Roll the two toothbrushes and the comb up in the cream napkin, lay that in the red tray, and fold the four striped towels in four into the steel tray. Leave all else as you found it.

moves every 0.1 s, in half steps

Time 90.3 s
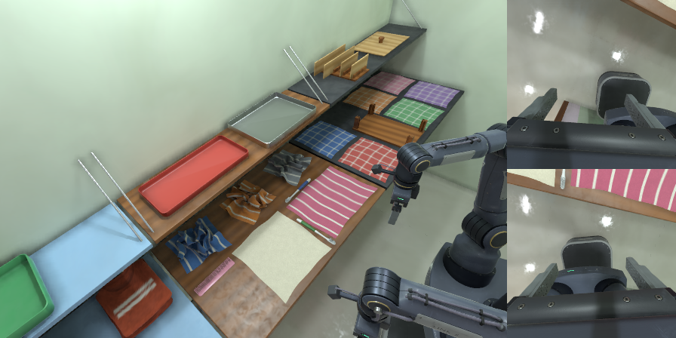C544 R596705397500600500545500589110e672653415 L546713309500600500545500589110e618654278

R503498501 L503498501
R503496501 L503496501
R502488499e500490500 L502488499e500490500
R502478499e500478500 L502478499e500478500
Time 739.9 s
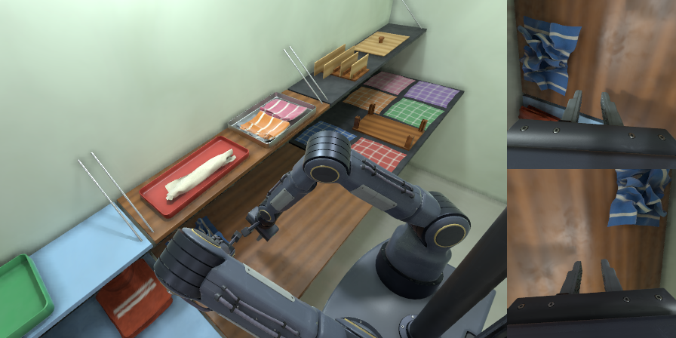C544 R473731396468593521435463566031e526608362 L441731365478593531569537438030e459610305

B500524500
B500512500
hold
hold
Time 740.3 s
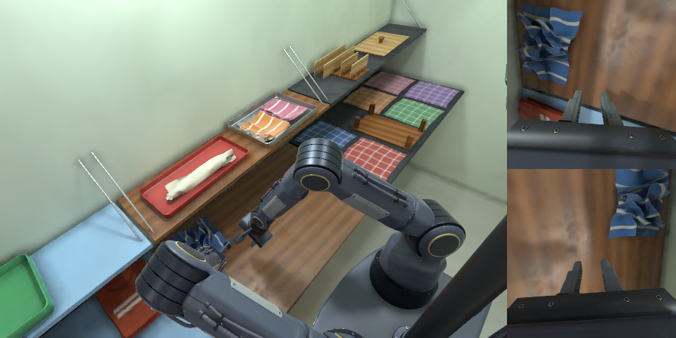C544 R469731391468593521435463566031e521608357 L436730360478593531569537438030e454610301

hold
hold
hold
hold
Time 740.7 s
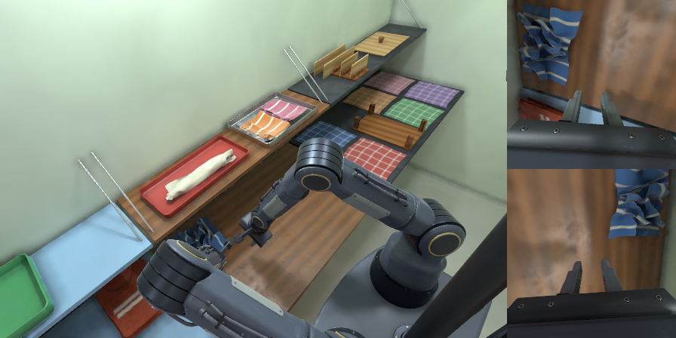C544 R469731391468593520435463566031e521608357 L436730360478593531569537438030e454610300

R503498501
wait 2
R476510510 L473510521502500503500
R450522522501500502500 L446520541504500507500
R440530528 L432528550506500506500
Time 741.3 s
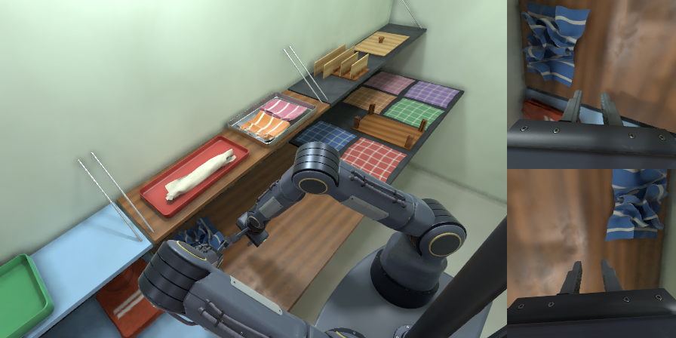C544 R464733394468592521435463566031e518613358 L431733365476592532569539439030e453614303

R443528529504500502500 L435528548506500506500
R448526526 L444526542506500506500
R451526524502500503500 L449524539507500507500
R457526522502502503500 L453524534507498507500
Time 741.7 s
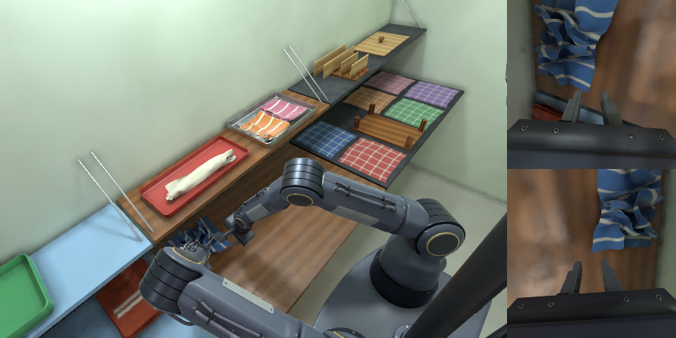C544 R452739399467592522435461565031e513624359 L418739374472589536567544440030e448625306

R463526523 L458526531505498508500
R463526523502500503500 L461528529504500507500
R464528525 L464528529
R467528523 L467526526504500502500
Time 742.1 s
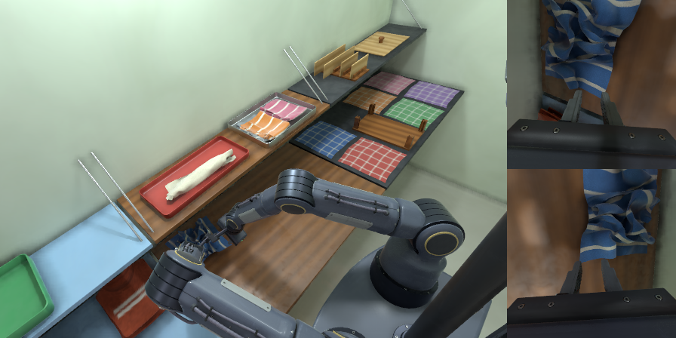C544 R444745404466591523436459565031e509634361 L410745380469587538565549442030e446634309

R471528521501500502500 L472526522
R478526518 L477526517502500503500
R486524511 L487524513502500503500
R493522507501500502500 L494520506
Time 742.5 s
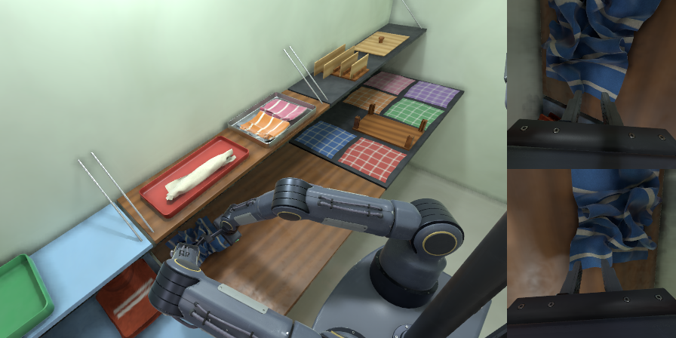C544 R439751408466591524436459565031e507643363 L405750384468586539565550443030e444643311

R498520504 L499518503
R501516502 L500516500
R503512501 L503514501
R502508499
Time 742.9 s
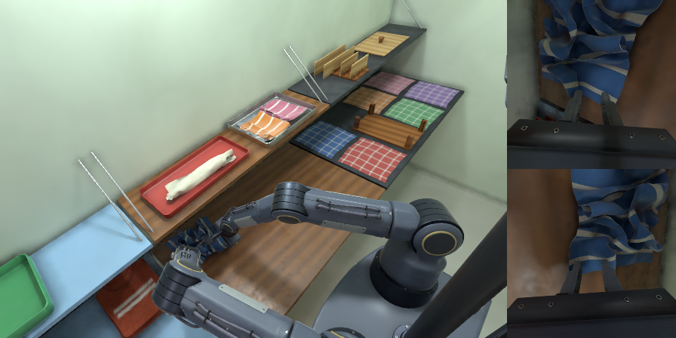C544 R439755408465591524436458565030e507647364 L404754385467586540564551443030e444646312

L504502500
hold
hold
R511502498 L512502493499500498500
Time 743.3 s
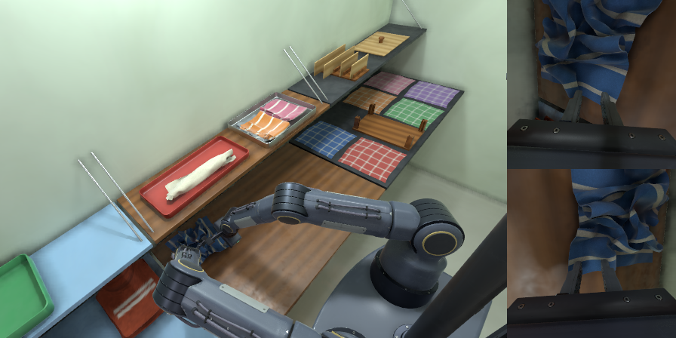C544 R439755408465590524436458565030e507647364 L404754385467586540564551443030e444646312

R520502494 L520502483498500497500e499492494
R527502495499500498500 L528502478495500496500e497490492
R530502495498500497500 L530502476495500496500
R532504499 L528502478495500496500
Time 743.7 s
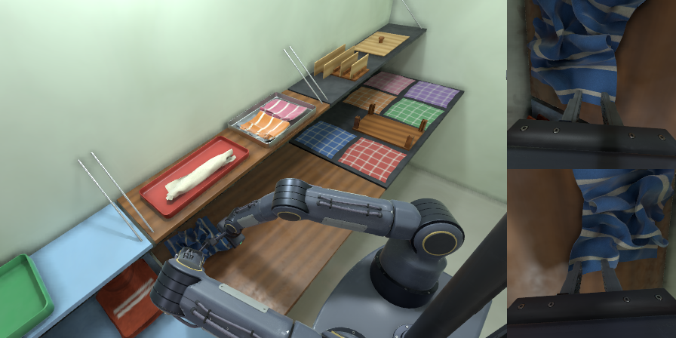C544 R442755407466591524436459565030e507644364 L408755381469587538566548442030e444643311

R532504499 L528504478495500496500
R535502499498500497500 L531504478495500496500
R538504500 L531504478496500493500
R542504502495500496500 L531504478496500493500
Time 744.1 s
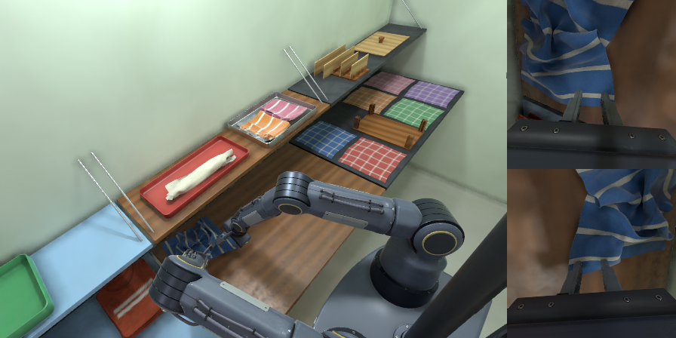C544 R449755407467592523436460565030e509640366 L414755377473590535567544441030e445640311

R544504503495500496500e509484518 L531504478493500493500
R549504507494500494500 L534504479491502494500
R549504507496500493500 L533504477493502493500
R554504511496500493500 L534504479493502493500
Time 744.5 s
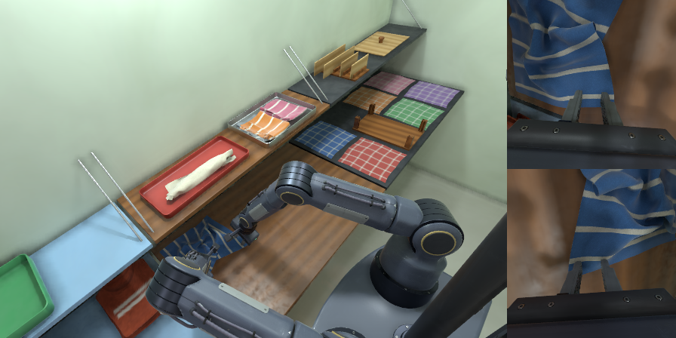C544 R458755409470593520434465567030e511636370 L419755372477592531569538438030e445638309

R557504512494498494500 L535504480492500491500
R558504513494498494500 L535504480492500491500
R555504513494500494500 L534504479493500493500
R551504510497500495500 L532504480493502493500
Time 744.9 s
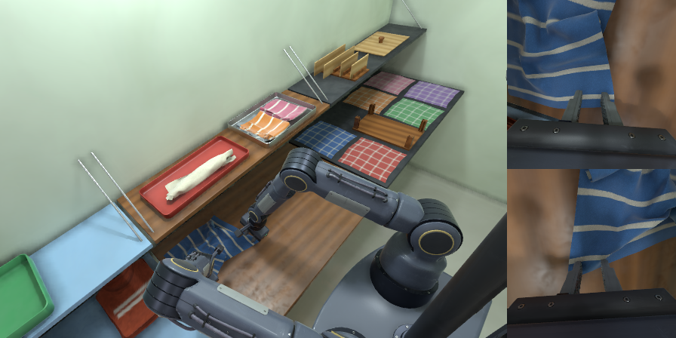C544 R468756411473595516433470568030e515632378 L425756369482595526570531436030e444637308

R550504509497500495500 L531504481493502493500
R549504507494498494500 L531504481493500493500
R546504506493498493500 L529504479494500494500
R545504505494500494500 L529504482494500494500
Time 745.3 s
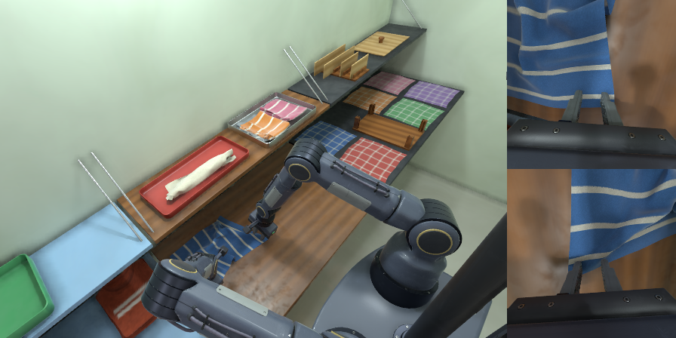C544 R477756413477597512431475568030e519629384 L431756365486596522571525434030e444636307

R543504504496500493500 L527504483494500494500
R543504504494500494500 L527504483493500493500
R543504504494498494500 L526504481496502493500
R543504504494498494500 L524504482496500493500
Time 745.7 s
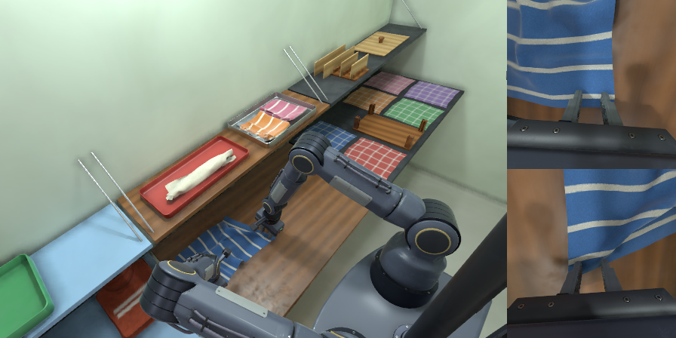C544 R485756414480598509430480569030e522627388 L435756362490598519572520433030e444635305

R540504501496500493500 L524504482494500494500
R538504500496500493500 L525504484494500494500
R536504501494500494500 L523504483494502494500
R524504501 L516504488
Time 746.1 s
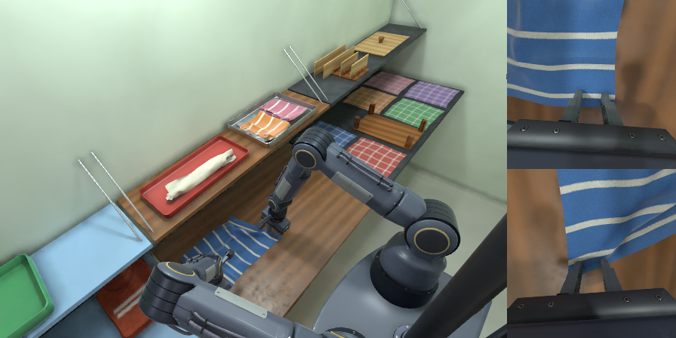C544 R492757414484599505430485569030e524626392 L439757359494599515572514432030e444635305

hold
hold
L503502498
R505502497499498498497 L503500498499500498500
R507494493496498493500 L506494494494500494500
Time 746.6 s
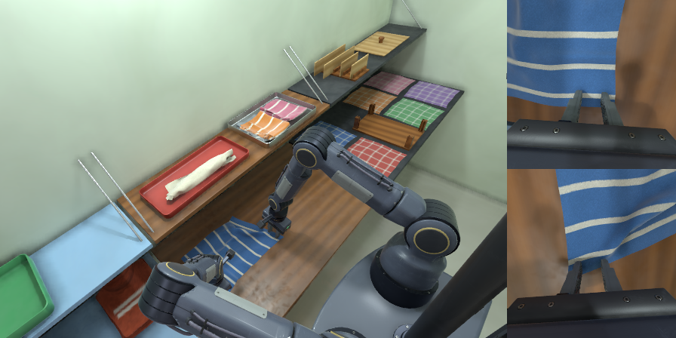C544 R492757414485599504429486569030e525626392 L440757359495599514572514432030e443635304

R510488489490498487500 L508488490491500489497
R510490486487500487500 L510490486487500487500
R513500487487500487500e490510492 L512498485487502487500
R511506491492500491500 L511506488492502491500
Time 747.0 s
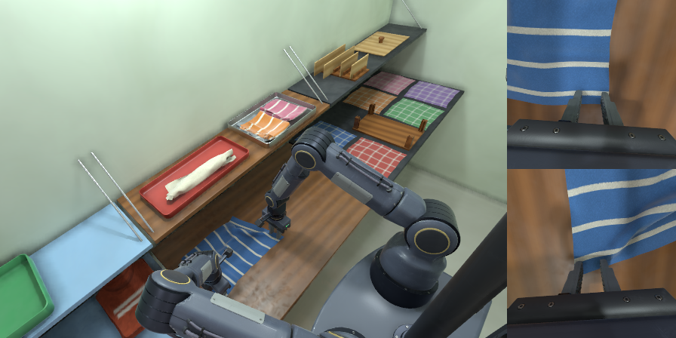C544 R494755412493600496428498570027e524626391 L442756356503600506572502431030e442638302

R504508495 L506508494
R502510499 L503510498
R502510499 L502510499
R502508499 L502506499
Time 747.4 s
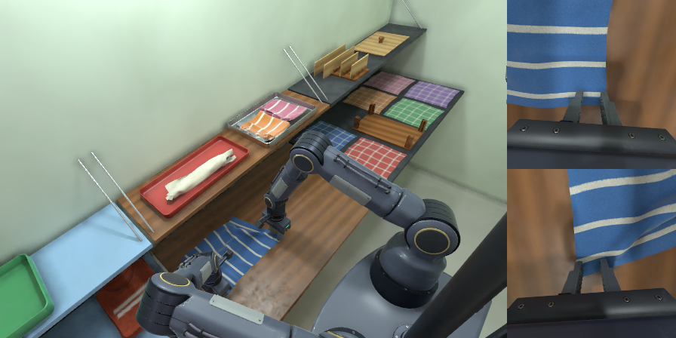C544 R494757411495600495428500569027e523628390 L442758356505600505572500431027e441639302

R502504499
hold
hold
R502504499500500500495 L502502499500500500495
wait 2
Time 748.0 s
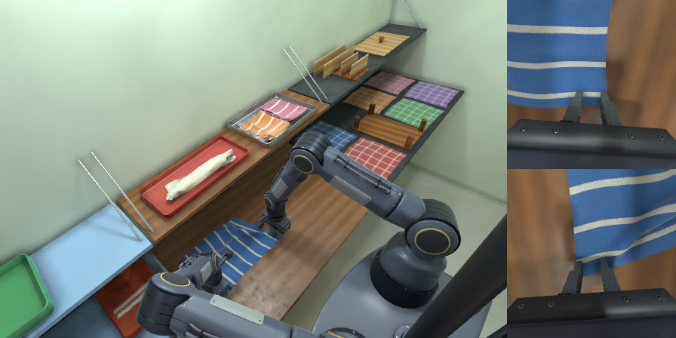C544 R494757411495600495428500569027e523628390 L442758356505600505572500431027e441640302

hold
hold
hold
R502504499498500501494 L502502499500500500495
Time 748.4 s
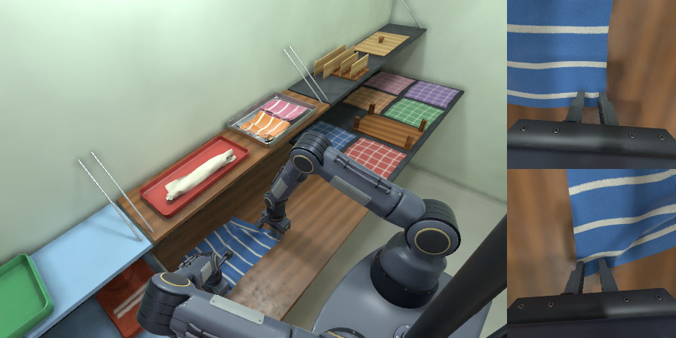C544 R494757411495600495428500569017e522628390 L442757356505600505572500431017e441640302

hold
hold
R503504498
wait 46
R503504498500500500494 L502502499500500500494
hold
hold
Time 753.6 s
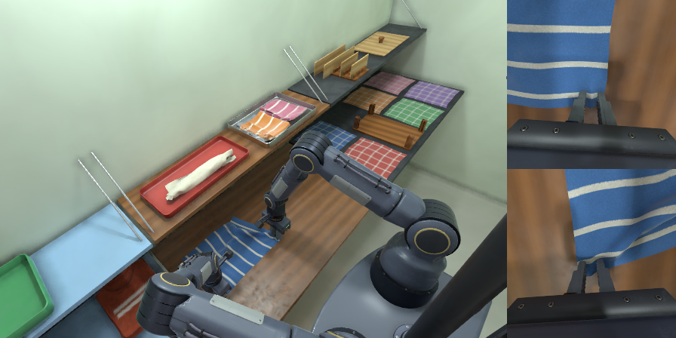C544 R494757411495600495428500569017e523628391 L442757356505600505572500431017e441640302

hold
hold
hold
R502504499500500500497 L502502499500500500496
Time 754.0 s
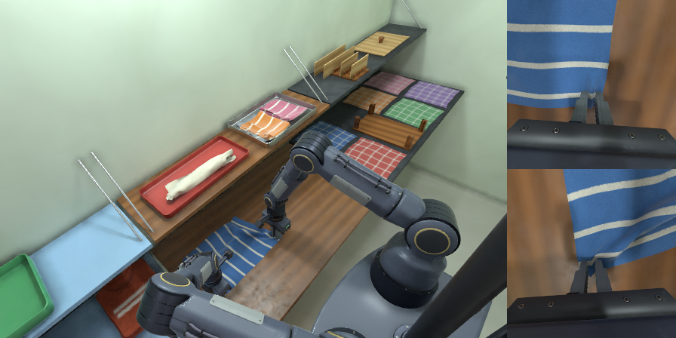C544 R494757411495600495428500569011e523628391 L442757356505600505572500431012e441640302

R502504499500500500497
R502504499500500500497
hold
R503504498500500500497 L502502499500500500497
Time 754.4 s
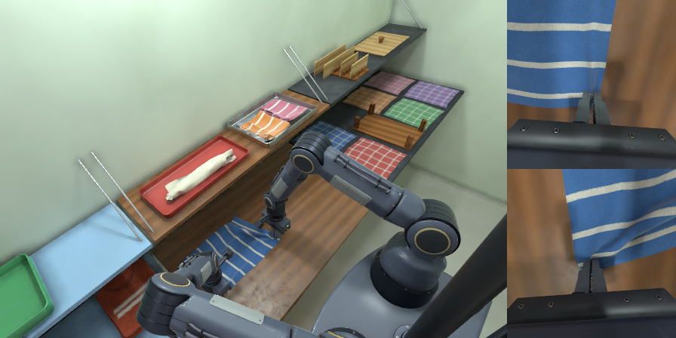C544 R494757411495600495428500569001e523628390 L442757356505600505572500431003e441640302

hold
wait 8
R503498498 L502498499
R504492500 L503490498
R504484500 L503482498
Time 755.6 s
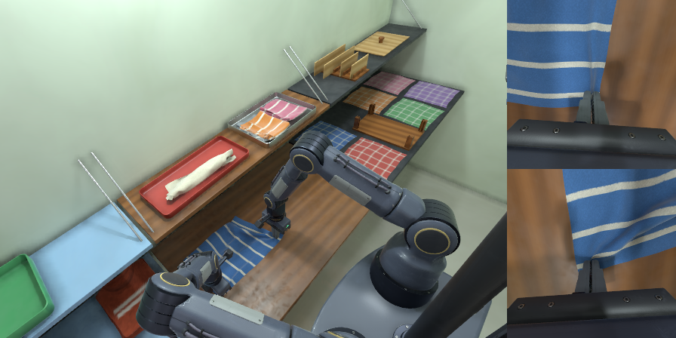C544 R494757411495600495428500569001e523628390 L442757356505600505572500431003e441639301

R504478500 L503478498
R503474498 L503476498
R503474498 L502472499
R503470498501500502500 L502470499501500502500
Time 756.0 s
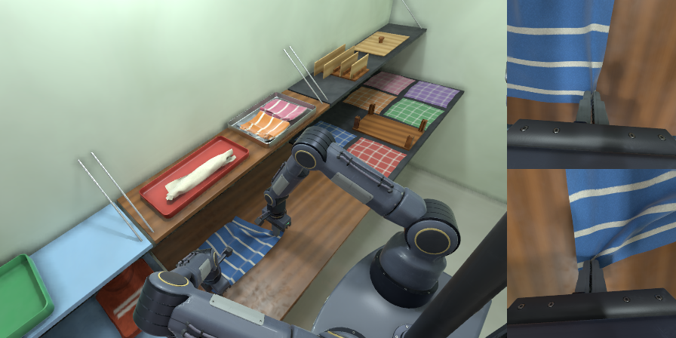C544 R495752411495600495428500569001e524624389 L442752356505600505572500431003e442635300

R504468500502500503500 L502468499e501480487
R503464501503500505500 L503464498502500503500e502478485
R503460501504500502500 L501460497505498504500
R502456499504500502500 L501456497
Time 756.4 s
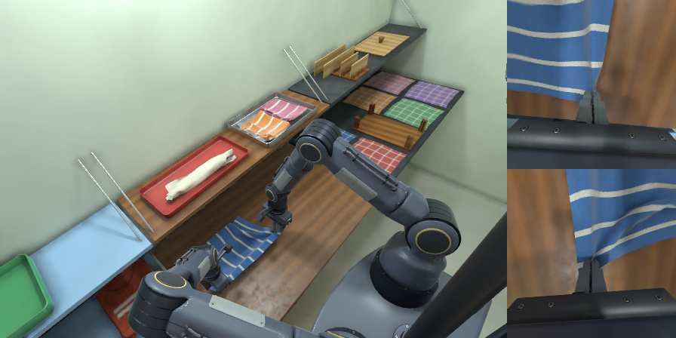C544 R495745411493600497428497569001e527617388 L442745355503600507572503431003e443630297

R503456498504500502500 L501456497502500503500
R504470500502500503500 L502470499
hold
hold
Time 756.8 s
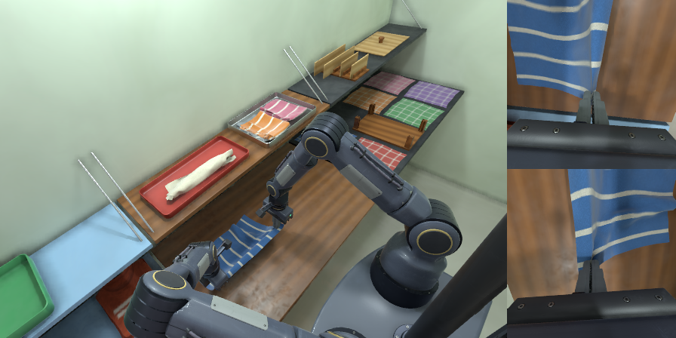C544 R495739411491600499428494569001e530612386 L442739355501600508572505431003e444625295

hold
hold
hold
R504512495499500498500 L507510496
R506524491498500497500 L509520492499500498500
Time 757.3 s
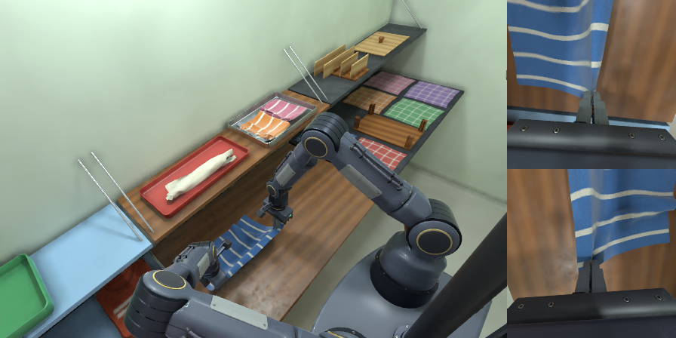C544 R496740411492600498428495569001e529613386 L443740355501600508572505431003e444625295

R510530489498500497500 L511524491498500497500
R509528492496500498500 L509522492495500496500
R509526492496500498500 L512522493
R509524492498500497500 L510522494496500498500
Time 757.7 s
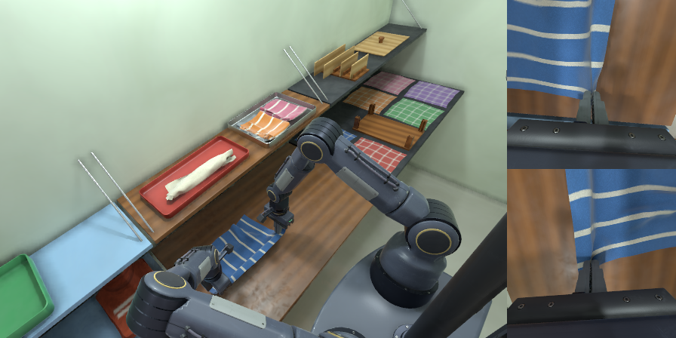C544 R497746409494600496428499569001e527617388 L444745353504600506572501431003e443629297

R508522490 L509518492
R508522490 L509518492499500498500
R509520492e492516503 L509516492
R509518492e492516503 L509516492
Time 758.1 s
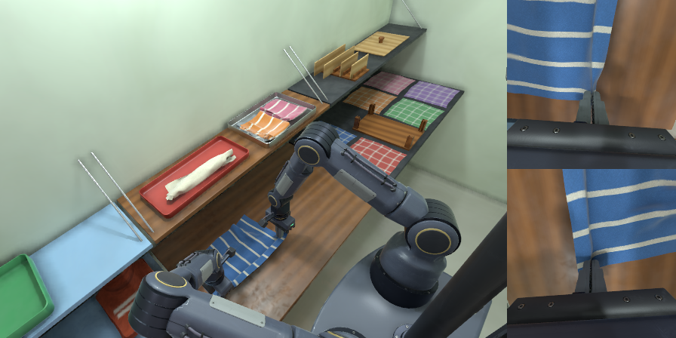C544 R498751407495600495428500569001e525620388 L446749352505600505572500431003e442631298

R509516492e495514503 L509514492
R507514493e496514505 L510512494
R505508497e497510502
R503502498e498504501
